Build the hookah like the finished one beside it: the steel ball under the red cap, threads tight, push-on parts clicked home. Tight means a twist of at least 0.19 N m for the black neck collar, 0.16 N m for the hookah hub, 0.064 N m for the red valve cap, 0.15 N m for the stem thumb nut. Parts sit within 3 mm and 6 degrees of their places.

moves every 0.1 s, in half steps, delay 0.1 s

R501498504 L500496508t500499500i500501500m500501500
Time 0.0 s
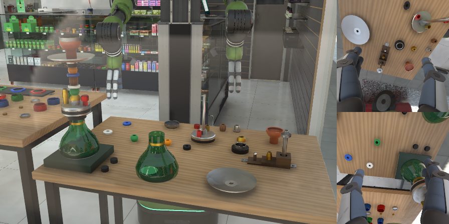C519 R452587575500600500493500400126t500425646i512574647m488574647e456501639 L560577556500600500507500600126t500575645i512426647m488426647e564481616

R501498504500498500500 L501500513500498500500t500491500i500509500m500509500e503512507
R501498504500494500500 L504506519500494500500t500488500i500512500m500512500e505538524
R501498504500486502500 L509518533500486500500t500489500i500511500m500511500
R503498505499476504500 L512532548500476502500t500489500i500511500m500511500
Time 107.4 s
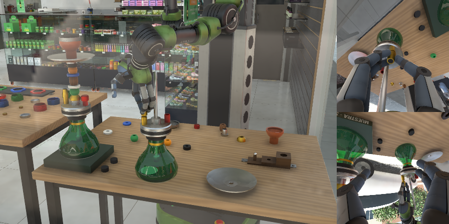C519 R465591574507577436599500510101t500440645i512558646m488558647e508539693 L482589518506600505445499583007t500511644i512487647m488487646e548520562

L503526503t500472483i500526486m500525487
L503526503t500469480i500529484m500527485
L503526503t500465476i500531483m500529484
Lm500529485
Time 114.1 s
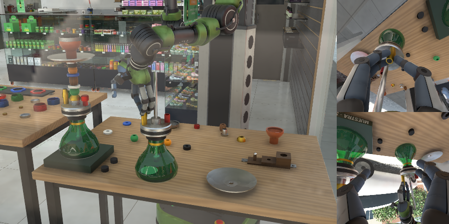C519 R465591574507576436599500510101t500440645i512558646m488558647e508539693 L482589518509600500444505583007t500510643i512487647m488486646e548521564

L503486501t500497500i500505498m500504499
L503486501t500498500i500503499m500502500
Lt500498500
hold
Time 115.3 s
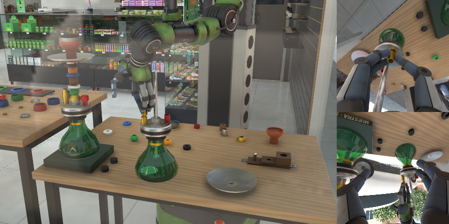C519 R465591574507576436599500510101t500440645i512558646m488558647e508539693 L482587518509600500444505583009t500512644i512486647m488485647e548521564

L503482501
L503484501
L503488501
hold
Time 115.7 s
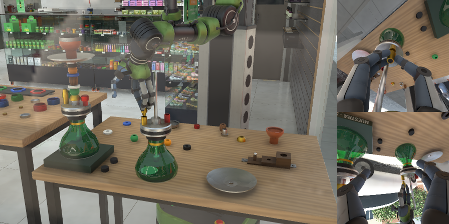C519 R465591574507576436599500510101t500440645i512558646m488558647e508539693 L482584518509600500444505583009t500512644i512486647m488485647e548521564

hold
L501496502
hold
hold
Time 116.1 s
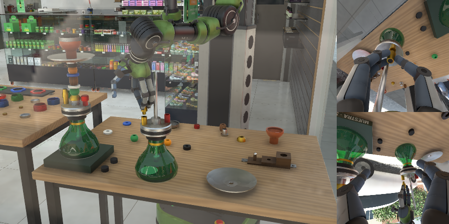C519 R465591574507576436599500510101t500440645i512558646m488558647e508539693 L482583518509600500444505583009t500512644i512486647m488485647e548521564

hold
L503504501t500490496i500507498m500508497
L503510501t500482491i500514495m500515494
L503516501499500498500t500473484i500522491m500522490
L503522501t500474484i500522490m500523490
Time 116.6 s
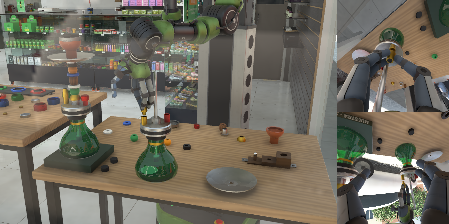C519 R465591574507576436599500510101t500440645i512558646m488558647e508539693 L482585518510600500444505583006t500509643i512486647m488485647e548521564

L501524502499502498500
L501528502m500523489
L501528504i500523490m500524489
L503528503
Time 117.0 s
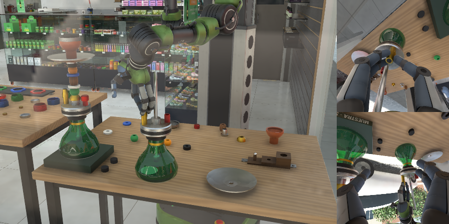C519 R465591574507576436599500510101t500440645i512558646m488558647e508539693 L481589518510599500445506583006t500509642i512486647m488485646e547520563

L503534503t500474483i500526487m500527487
L505538503t500472482i500530484m500529486
L505540503t500469479i500532482m500531484
hold
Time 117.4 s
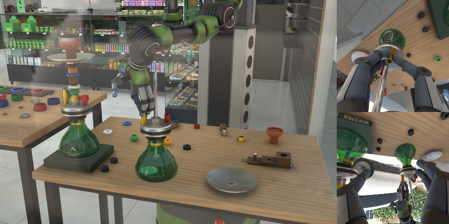C519 R465590575507576436599500510101t500440645i512558646m488558647e508539692 L481589518510600499445506583005t500509642i512487646m488485646e546519563

L505536503
L505532503
L505522503
L505512503
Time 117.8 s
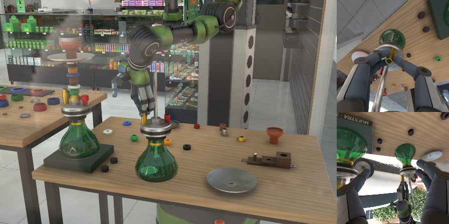C519 R465590575507576436599500510101t500440645i512558646m488558647e508539692 L481589518510599499445507583005t500509642i512487646m488485646e546519563

L505506503
L505502503
L505500503
hold
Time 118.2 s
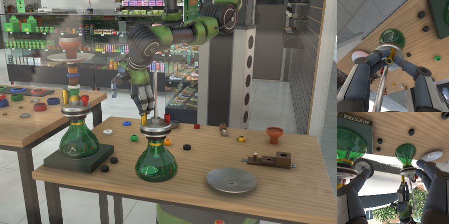C519 R465591574507577436599500510101t500440645i512558646m488558647e508539692 L481589518510599500445506583005t500508642i512487646m488486646e547520563

hold
hold
L503504503500498500500t500471481i500530484m500529485
Lt500475486i500526487m500525488
L503502503t500480490i500522490m500521491
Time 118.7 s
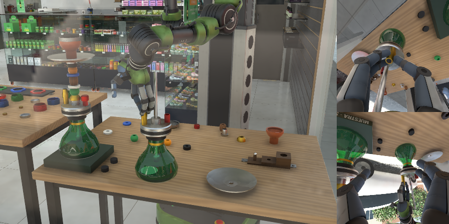C519 R465591574507576436599500510101t500440645i512558646m488558647e508539693 L481589518510599500445506583005t500509642i512487647m488485646e547520563

L503498503t500485494i500517493m500516494
L503494503t500490497i500512496m500511497
L503490503t500496499i500507497m500507498
L503488501t500498500i500504499m500504499
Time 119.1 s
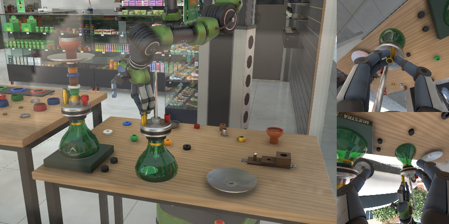C519 R465591574507577436599500510101t500440645i512558646m488558647e508539693 L482588518510599500444506583008t500511644i512487647m488485647e547521564

L503488501t500499500i500503499m500503499
hold
Lm500502499
Lt500498499i500502499
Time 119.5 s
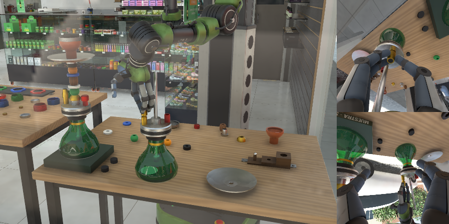C519 R465591574507576436599500510101t500440645i512558646m488558647e508539693 L482587518510599500444506583009t500512645i512487647m488485647e547521564

Lt500499500
hold
Lm500501500
hold
